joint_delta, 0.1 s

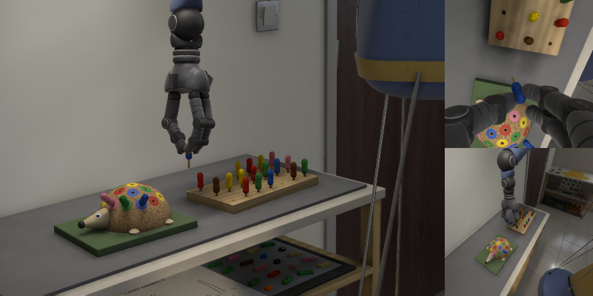R joints 91 63 -117 117 -58 -3 -16, 592 -345 963, -2 20 -98, -92 39 10, 8, tips 0 -14 177, 15 13 178, -15 20 178. Torso joints 903. Base. Camera 54 1146 1357, 28 -93 -25, -96 -28 -3

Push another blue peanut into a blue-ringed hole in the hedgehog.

R511427501517472458570492t500511495i500486494m500501500 T497
